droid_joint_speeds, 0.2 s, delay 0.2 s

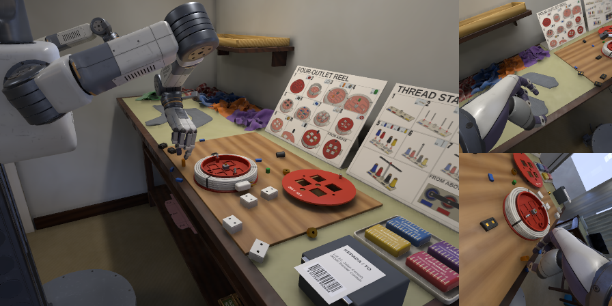R joints 113 18 -122 114 103 -99 161, 409 -148 855, -21 -4 -98, 17 -98 0, 11, tips 15 29 124, 15 65 126, 6 44 74, -10 40 66, -21 39 59. L joints 70 96 -49 116 114 -68 16, 422 360 1030, -10 -36 -93, -97 23 2, 27, tips 15 -14 124, 21 -77 125, 6 -34 76, -9 -32 67, -20 -34 61. Torso joints 587. Base. Camera 69 -959 1225, 49 78 -39, 85 -53 0

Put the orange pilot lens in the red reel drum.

[-0.04, -0.02, -0.02, -0.01, -0.03, 0.02, 0.02, 0.89, 0.000, 0.000, 0.000, 0.000, 0.000, 0.000, 0.000, 0.000, 0.000, 0.000, 0.000, 0.000, 0.000, 0.000, 0.000, 0.00, 0.00, 0.00, 0.00, 0.00, 0.00, -0.01, 0.72, 0.000, 0.000, 0.000, 0.000, 0.000, 0.000, 0.000, 0.000, 0.000, 0.000, 0.000, 0.000, 0.000, 0.000, 0.000, 0.000, 0.000, 0.000, 0.00]
